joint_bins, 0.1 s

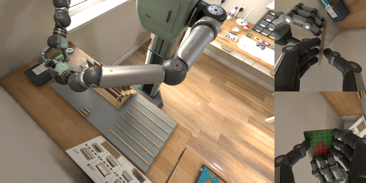R joints 88 77 -99 119 -22 -14 -30, 631 -268 1177, 75 40 -52, -64 62 -45, 43, tips 0 -29 144, 23 32 146, 0 32 147, -23 29 145. L joints 83 7 -86 59 -34 31 16, 653 -221 1206, -1 -91 -42, 75 27 -61, 8, tips 0 16 145, 23 -9 146, 0 -10 147, -23 -11 147. Torso joints 884. Base. Camera 776 296 1742, -45 -23 -86, -60 79 11

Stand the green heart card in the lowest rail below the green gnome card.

128 128 128 128 129 127 128 57 128 124 129 128 130 128 128 130 129 128 129 128 128 129 128 129 128 127 128 9 128 128 128 128 129 128 128 129 128 128 130 128 128 128 128 128
